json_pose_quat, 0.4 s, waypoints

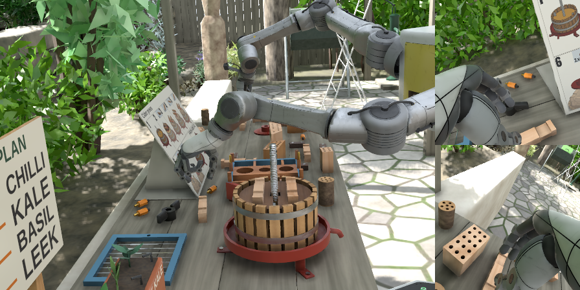R 326 -852 111, 15 -7 -99, -48 -88 -2, 30, tips 15 28 134, 26 74 135, 7 74 136, -11 43 71. L 805 -114 118, -10 -25 -96, -92 39 0, 40, tips 14 -23 134, 26 -79 136, 7 -79 136, -11 -43 71. Base. Camera 1258 1135 602, -36 -88 -29, -91 40 -7
{"right": {"position": [0.326, -0.852, 0.111], "rotation": [0.013, 0.965, -0.248, 0.083], "gripper": 0.030, "thumb": [0.015, 0.028, 0.134], "index": [0.026, 0.074, 0.135], "middle": [0.007, 0.074, 0.136], "ring": [-0.011, 0.043, 0.071]}, "left": {"position": [0.805, -0.114, 0.118], "rotation": [0.115, 0.549, -0.825, 0.077], "gripper": 0.040, "thumb": [0.014, -0.023, 0.134], "index": [0.026, -0.079, 0.136], "middle": [0.007, -0.079, 0.136], "ring": [-0.011, -0.043, 0.071]}, "base": [0.000, 0.000, 0.000]}

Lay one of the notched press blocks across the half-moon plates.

{"right": {"position": [0.323, -0.866, 0.109], "rotation": [0.018, 0.962, -0.257, 0.085], "thumb": [0.015, 0.027, 0.134], "index": [0.026, 0.073, 0.135], "middle": [0.007, 0.073, 0.136]}, "left": {"position": [0.805, -0.113, 0.118], "gripper": 0.039, "index": [0.026, -0.078, 0.136], "middle": [0.006, -0.078, 0.136]}}
